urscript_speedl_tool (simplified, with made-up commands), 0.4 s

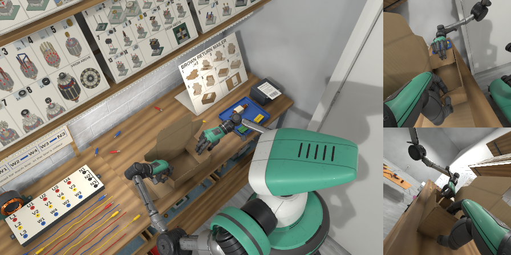R 76 1358 908, -48 83 -28, -70 -56 -45, 49, tips 15 13 125, 24 77 126, 6 78 126, -10 40 65, -21 39 59. L -88 1365 764, 31 95 -5, -59 15 -79, 0, tips 18 -36 107, 20 -51 106, 7 -45 63, -10 -44 56, -22 -42 51. Base. Camera 1410, 1 79 61, 100 -1 0

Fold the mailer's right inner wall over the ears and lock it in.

right: speedl(in_tool([0.001, -0.007, 0.013, 0.21, 0.00, 0.00]), a=5)
right: rq_move(148)
right: set_thumb([0.000, 0.021, -0.003])
right: set_index([0.000, -0.012, -0.003])
right: set_middle([0.000, -0.005, -0.002])
right: set_ring([-0.003, 0.001, 0.001])
right: set_little([0.000, 0.000, 0.000])
left: speedl(in_tool([0.000, 0.000, 0.000, 0.00, 0.00, 0.00]), a=5)
left: rq_move(255)
left: set_thumb([0.000, 0.000, 0.000])
left: set_index([0.000, 0.000, 0.000])
left: set_middle([0.000, 0.000, 0.000])
left: set_ring([0.000, 0.000, 0.000])
left: set_little([0.000, 0.000, 0.000])
set_base([0.000, 0.000, 0.000])
